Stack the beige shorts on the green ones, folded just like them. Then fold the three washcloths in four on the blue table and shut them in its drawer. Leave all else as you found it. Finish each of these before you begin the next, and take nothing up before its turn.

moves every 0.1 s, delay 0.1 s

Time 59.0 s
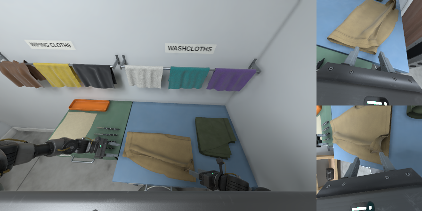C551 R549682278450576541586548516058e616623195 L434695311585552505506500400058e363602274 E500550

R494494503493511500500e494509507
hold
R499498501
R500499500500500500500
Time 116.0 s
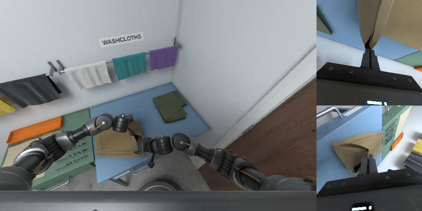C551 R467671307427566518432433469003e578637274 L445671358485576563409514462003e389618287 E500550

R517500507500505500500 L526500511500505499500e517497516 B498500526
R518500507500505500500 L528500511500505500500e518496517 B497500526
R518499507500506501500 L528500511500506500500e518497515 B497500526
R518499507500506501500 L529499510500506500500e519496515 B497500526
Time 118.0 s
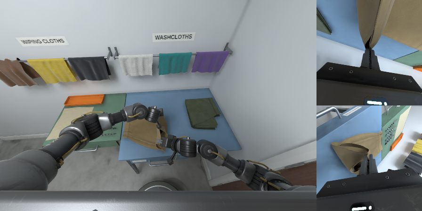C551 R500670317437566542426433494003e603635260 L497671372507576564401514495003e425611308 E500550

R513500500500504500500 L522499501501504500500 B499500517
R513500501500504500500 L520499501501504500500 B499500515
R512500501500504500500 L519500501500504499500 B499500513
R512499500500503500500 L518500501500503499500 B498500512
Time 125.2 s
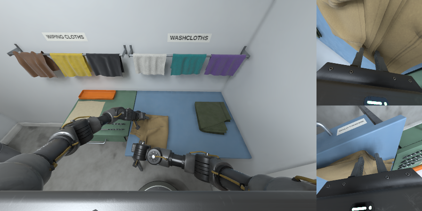C551 R470701320486588545402481506033e551638274 L475700376546580539412546509032e414614303 E500550

L498500501
L500500500500500501500
hold
hold
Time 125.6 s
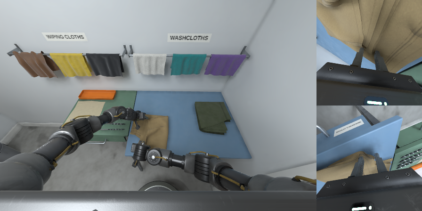C551 R469701320484588545402479506033e551638274 L474701376542582538409541509032e414613304 E500550

hold
hold
R492499501500500505503 L490500501500500505503e497494504
R484499501500500510500 L481500502501500510500e494491506
R478499501501500512500 L474499503501500512500
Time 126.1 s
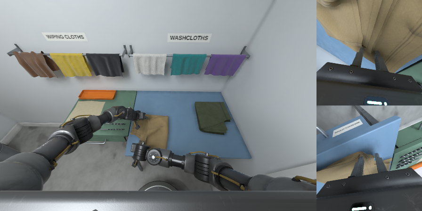C551 R467701320481587545403475506036e551638274 L472700377538584539408538509033e414613304 E500550

R478498501501500512500 L475500501501500510500
R481495501501500511500 L475496502502500508500
R486491500500500510503 L476493501503499506504
R491486499500500507500e505500501 L481487501504499504500
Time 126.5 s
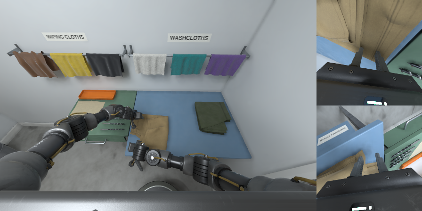C551 R460700321468583546408461506039e550638272 L462700377528587541404526510039e410610305 E500550

R495482498500500506503 L486482500504499503503
R499478499501500504500 L493478500503499504500
R502477498501500504503 L497477500503499505500
R507477497500500503500 L500477500503500505500
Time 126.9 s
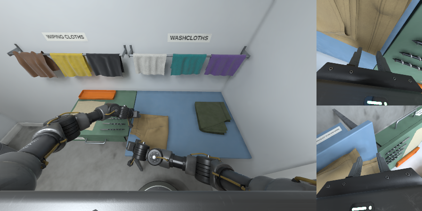C551 R458693320462580547411455506045e552639272 L458693378522586545403520509042e402608304 E500550

R511479496500500503500 L501478500502500504505
R513479496 L501479500502500504500
R514480496500500502504 L501480499501500504500e497489506
R514480496 L501481499501500504500
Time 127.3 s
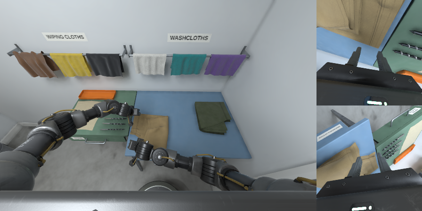C551 R462684319460579547413452506049e558640271 L458685378517586548402515510047e399605305 E500550

R514482496500500501500 L501480500501500504503
R512484497501500501500 L502485499501500504500
R509489497e511501501 L502488500
R505494498e506500502 L501494500
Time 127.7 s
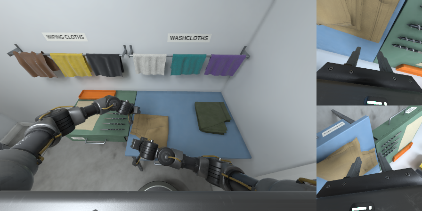C551 R467678317458578547413450506049e564641270 L458678377513586549401509510050e398601307 E500550

R502498500e502500501 L500497500
hold
hold
hold
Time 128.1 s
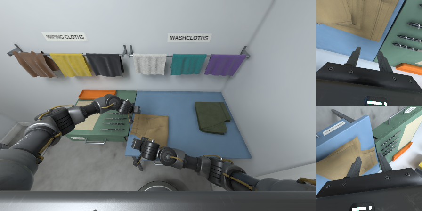C551 R468677317458578547413450505049e565640270 L458677377513586549401509510050e398601307 E500550

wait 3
L501500499
hold
hold
L500500500
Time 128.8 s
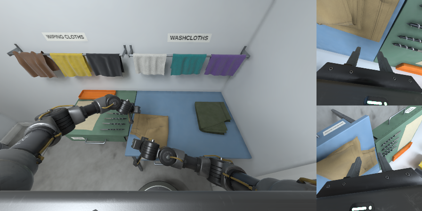C551 R467677317458578547413450505049e565640270 L458677377513586549401509510050e398601308 E500550

hold
B501500496
B504500485
B508500468
L502500501 B511499451
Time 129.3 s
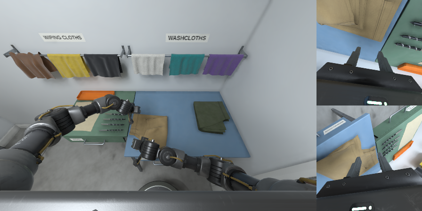C551 R468677317458578547413450505049e565641271 L459677378513586549401509510050e398601307 E500550

R503500502 L504501502 B514499438
B517499430
L502500501500500501500 B518499428
B517499428
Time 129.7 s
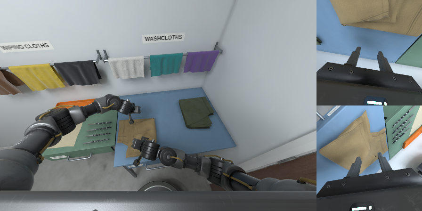C551 R468677317458578547413450506049e564640271 L459677377513586549401509510050e396601304 E500550

B515499435
B513499445
B510499460
B506500477
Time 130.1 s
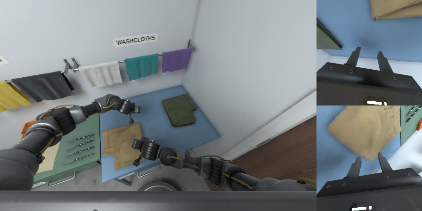C551 R468677317458578547414450505049e564640270 L459677377512586549401508510050e398601305 E500550

R498500499500500500500 L498499498
L496499498
L497499498
hold
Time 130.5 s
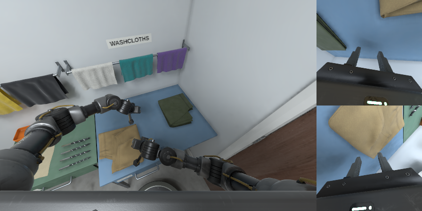C551 R468677317458578547414450505049e565641270 L458677377512586549401508510050e399601308 E500550

hold
R501500501
hold
hold
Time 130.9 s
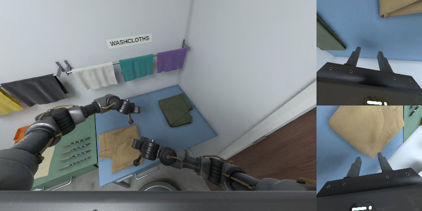C551 R467677317458578547414450506049e565641270 L458677377512586549401508510050e398601307 E500550

R501502497501498498503 L500502493501497501500
R502505495502495495507 L501505486502494503505
R504509492503492491500 L501509476504490506500
R505511490504490489503 L501510470505488508507
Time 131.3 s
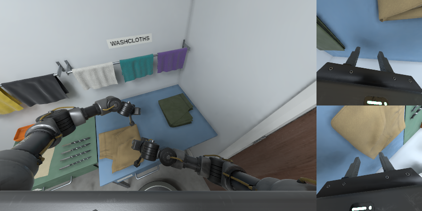C551 R468678316459579546411453501056e566640270 L459678374508586551400506506055e399602307 E500550

R505512489504488487500 L501513465504486509500
R506513488504487487504 L501513465503485510503
R505515488504487487500 L502514466503484511500
R506517488503488488500 L502516467502485511503e532533484
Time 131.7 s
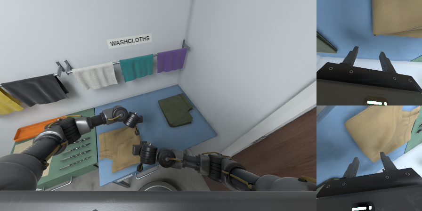C551 R470683312465582545406469485063e566639274 L459683362489583555401495488062e403610302 E500550

R504521490502489490500 L502521470501487510500e531529484
R503526491501491492500 L501526476500489508500e527520488
R502532495501494495500 L500533485499493505500e520507498
R501535498501497497503 L500535494e514497508
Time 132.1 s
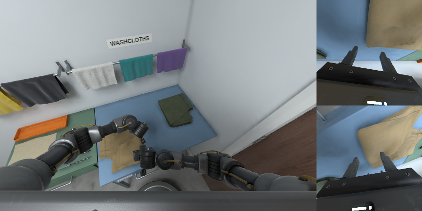C551 R471691308470585543406481472063e565638276 L459691351470580553406483472065e413621297 E500550

R501531500 L499531500e509493510
R500523500500500500500 L500523500500500500500
R500512500 L499513500
hold
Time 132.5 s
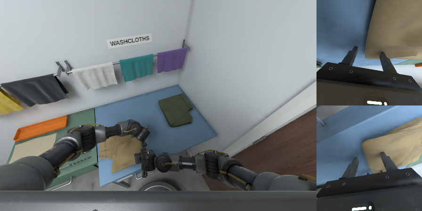C551 R472702308471585543406483470066e563637276 L459702350468580552406482470065e418620299 E500550

hold
R500500499
hold
hold
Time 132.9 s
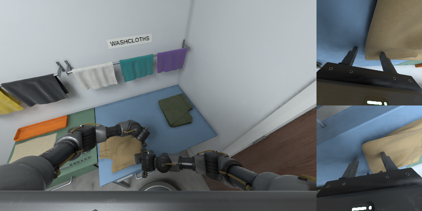C551 R472703308471585543406483470066e563638276 L459703350468580552406482470065e418620299 E500550

hold
R500503500 L500503499
R500506500 L500506500
R500506500
hold
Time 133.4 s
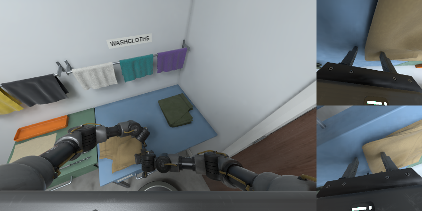C551 R472704308471585543406483470066e563638276 L459704350469580552406482470065e418620300 E500550

L500501500
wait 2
R499502499499500501494 L499502499500500501495
R497502499499500502488 L498502499499500502489
R496502499499500503500 L497502499
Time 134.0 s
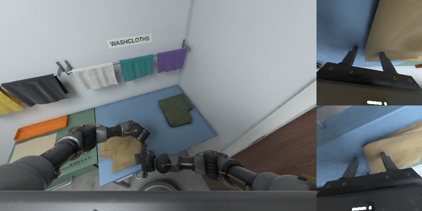C551 R471704308471585544406483470066e562638276 L459704350469579552406482470065e418619300 E500550

R494502498498500504487 L495501499499500503491
R495501499498500504500 L494501498499500503500
R495501499498500504494 L495501499499500504495
R494501498499499504500 L495501499498500504500
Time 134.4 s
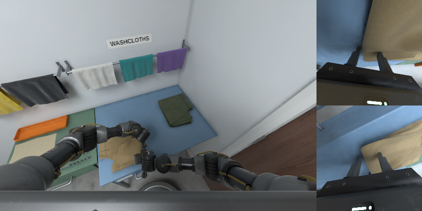C551 R471704308468585542406480471049e563638275 L458704350466579551407479471049e419620299 E500550

R495501499499500504494 L495501499498500504494
R494501499499499505500 L494501499498500505500
R495501500498500506494 L495501499498500505494
R495501500498500507500e506501500 L495501499498500506500
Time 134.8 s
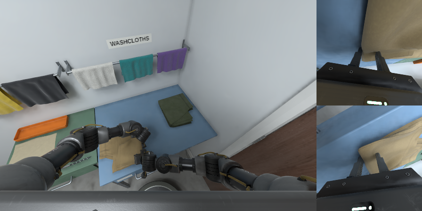C551 R469704307464584541408475471038e563639274 L456704350462578550408474471038e420621299 E500550

R496501500498500507500e506501499 L496501499498500505500
R496502499498499506500e504500500 L497501499499500504500
Re502500498
hold
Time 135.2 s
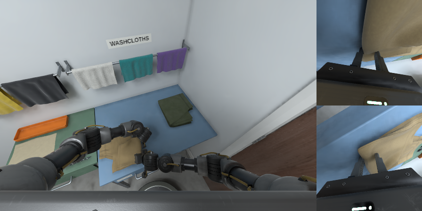C551 R468704307458582539410467472033e565639274 L455704349457576548410468472032e422622298 E500550

hold
R494503499499500502494 L496502499499500501494
R493502499499500504490 L495502499499500501490
R492502498 L494501499
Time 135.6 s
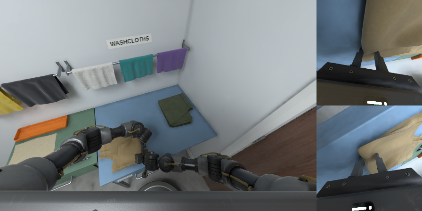C551 R468704307458582539410466472033e565639274 L455704349457576549410467472032e423622298 E500550

R492502499499499503490 L493501499499499501490
R493500499499499502493 L494499500500499501493
R496500499500499501490 L496499499500500500490
R498499499500500501500 L497499499500500500500
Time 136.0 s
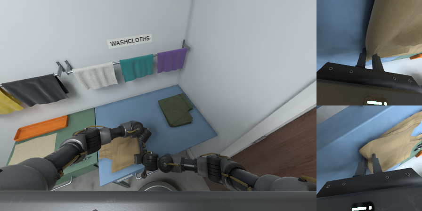C551 R466704306455581538411463472017e565639273 L454704349456576548410466471017e423622298 E500550

R498500499 L497500499
hold
R499500500500500499497
hold
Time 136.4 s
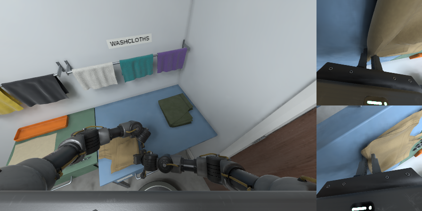C551 R465704306454580538412462472014e564639273 L453703348456576548411466471012e421623297 E500550

R500500500500500500493 L500501500500500500495
hold
R501502500500500500497
hold
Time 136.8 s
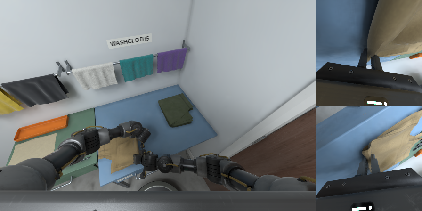C551 R465703306454580538412462472011e564639273 L453703348456576548411466471011e421623297 E500550

R501501501500500499497
hold
R500501500500500500490 L500502500500500500490
R500501500
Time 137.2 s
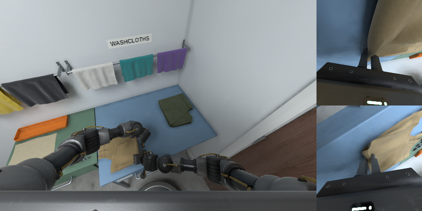C551 R465703306454580538411463472012e564639273 L453703348455576548411465471011e421623297 E500550

hold
R500501501500500499495
R500502501499500499495
R500501500499500499495
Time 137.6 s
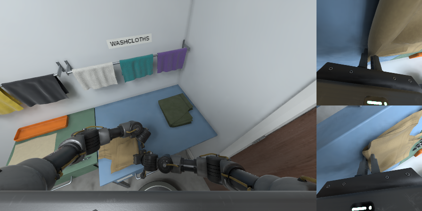C551 R465703306454580538412462472011e564639273 L452703348455575548411465471010e421623297 E500550

R501501500500500500500
hold
hold
hold
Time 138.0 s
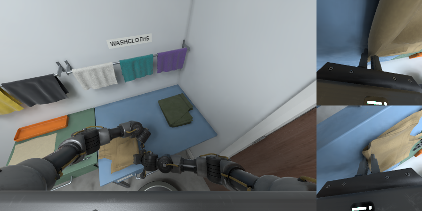C551 R465703306454580538412462472011e565639273 L453703348455575548411465471010e421623297 E500550

hold
R500495502500500499500 L500496502500501497500
R500487503501501498500 L500488503500501495500
R500476505502501496500 L499478505502501493500
R501469507504501495500e499495511 L499470507504500492500e478497497
